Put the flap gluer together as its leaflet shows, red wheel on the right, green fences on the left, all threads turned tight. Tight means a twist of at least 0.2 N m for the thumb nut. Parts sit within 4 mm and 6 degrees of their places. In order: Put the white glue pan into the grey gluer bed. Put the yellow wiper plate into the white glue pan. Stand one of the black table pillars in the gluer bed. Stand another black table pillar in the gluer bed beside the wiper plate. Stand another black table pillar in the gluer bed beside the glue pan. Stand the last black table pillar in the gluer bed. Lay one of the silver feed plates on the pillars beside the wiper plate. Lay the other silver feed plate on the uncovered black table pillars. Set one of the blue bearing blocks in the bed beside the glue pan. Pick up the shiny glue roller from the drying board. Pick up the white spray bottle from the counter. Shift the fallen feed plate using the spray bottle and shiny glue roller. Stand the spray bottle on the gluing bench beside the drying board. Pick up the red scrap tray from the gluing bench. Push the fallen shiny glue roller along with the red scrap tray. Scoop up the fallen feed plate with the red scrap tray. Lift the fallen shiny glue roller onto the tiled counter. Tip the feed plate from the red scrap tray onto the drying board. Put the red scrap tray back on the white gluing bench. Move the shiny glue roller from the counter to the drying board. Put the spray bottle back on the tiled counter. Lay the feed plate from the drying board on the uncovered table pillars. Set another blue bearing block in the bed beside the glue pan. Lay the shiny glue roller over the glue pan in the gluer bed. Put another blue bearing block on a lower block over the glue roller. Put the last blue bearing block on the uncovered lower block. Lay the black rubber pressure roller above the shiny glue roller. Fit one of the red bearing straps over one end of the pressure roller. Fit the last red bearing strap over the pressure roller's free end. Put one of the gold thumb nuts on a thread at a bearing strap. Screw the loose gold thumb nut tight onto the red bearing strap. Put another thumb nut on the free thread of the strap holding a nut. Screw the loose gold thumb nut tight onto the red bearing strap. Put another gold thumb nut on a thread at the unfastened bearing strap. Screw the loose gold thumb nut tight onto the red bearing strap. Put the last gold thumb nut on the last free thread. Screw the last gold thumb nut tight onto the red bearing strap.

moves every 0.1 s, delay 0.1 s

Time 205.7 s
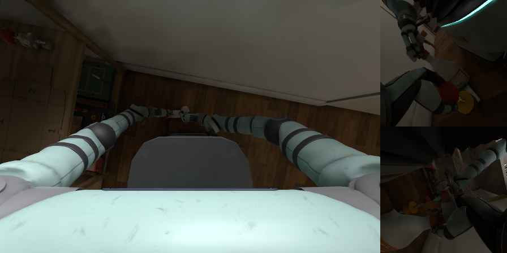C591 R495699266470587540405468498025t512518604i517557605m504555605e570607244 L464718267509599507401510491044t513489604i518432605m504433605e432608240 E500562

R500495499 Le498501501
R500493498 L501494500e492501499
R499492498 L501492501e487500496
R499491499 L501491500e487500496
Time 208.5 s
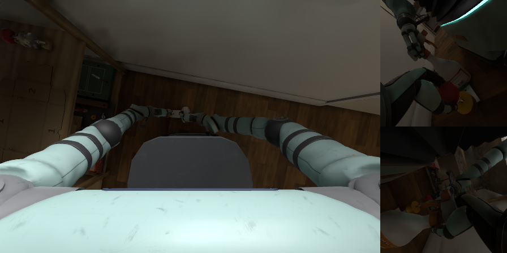C591 R496700266475588540404473498025t515518605i517558606m504555605e571607243 L464718267510599507401510491044t513489604i518432605m504433605e436608242 E500562

R503495503500500496500 L497496499500499500500t502462488e494501498
R503495502500500496500t501534487 L496496499500499500500e495501498
R503495501500499496500 L497495499e495501498
R502495501500499495500 L497496499500499500500e495501499
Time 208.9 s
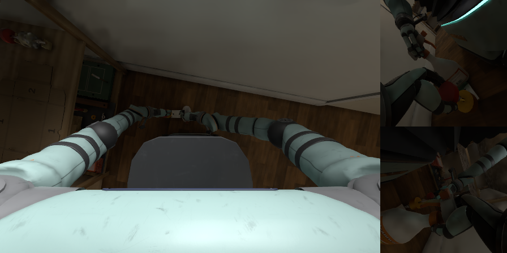C591 R497700267480590539402480498024t516519604i516558606m503554604e573607242 L462718267510599507401510490044t513489604i518432605m504432605e433608240 E500562

R503496501500500495500 L497497498e495501499
R503496498 L498496496501499500500e494501496
R502496495t500533486i500477491m500493497e501502492 L499496494e491501494
R501496493501500500500e501503492 L500496493e491501494
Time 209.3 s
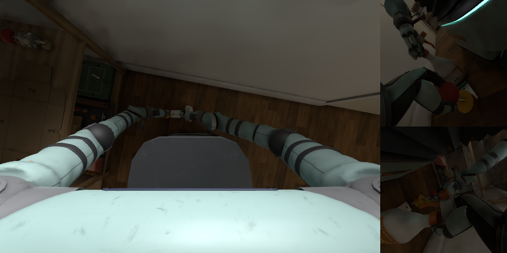C591 R498699267486591539401486497024t516519605i516558606m503554604e574609235 L461718266510599508401510488044t513489604i518432605m504432605e430608238 E500562

R501497493e500503491 L501496492e492502494
R501496493t499533487e500503491 L500496493e493501494
R501496493e500503491 L500496494e495501495
R501497496e500502495 L500496496e497501498
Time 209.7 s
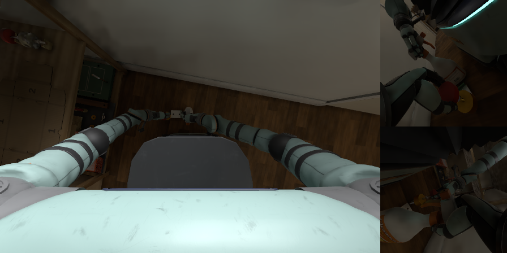C591 R499699264486591539401486497024t515519605i514558605m503554604e575609231 L461717263510599508401510488044t513489604i518432605m504432605e426608235 E500562

Re499501499 Le499501500
Rt498533486i502476490e499501501 Le501501502
Re499501501 Le501501502
Re500501500 Le500501502
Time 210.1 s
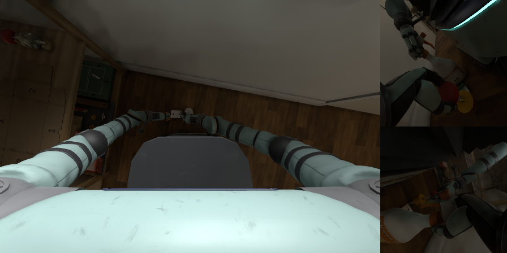C591 R499699263486591539401486497024t514519605i514558605m503554604e575610230 L461717262510599508401511488044t513489604i518432605m504432605e425608234 E500562

L500497500500500500500
hold
Rt498533487i505475490m501494498
hold
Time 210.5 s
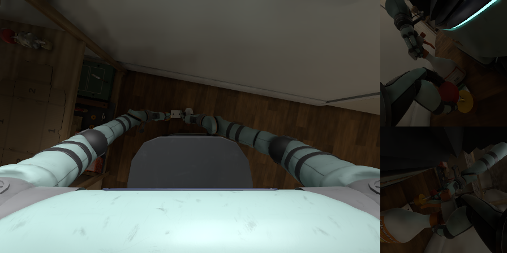C591 R499699263486591539401486497024t513519605i512558605m502554604e575610229 L461717262510599508401511488044t513489604i518432605m504432605e425608234 E500562

hold
R498497498
R497497497500500501500 L501498500
R498497497500500502500 L502499500e507502503
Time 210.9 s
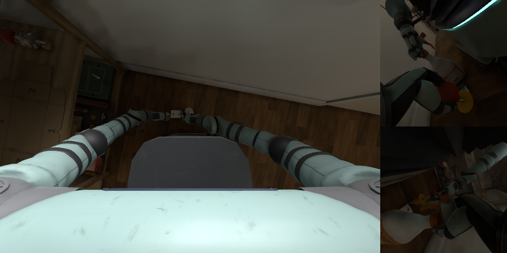C591 R498699263486591539401486497024t511519605i513557605m502554604e575610229 L461717262510599508401511488044t513489604i518432605m504432605e425608234 E500562

R498498497500500502500e500498521 L502498500e506502503
R498498497e498498517 L502498500e505502503
R498498497500500501500e498499510 L502498500e506502503
R498497497500500502500e497500506 L502498500e506502503
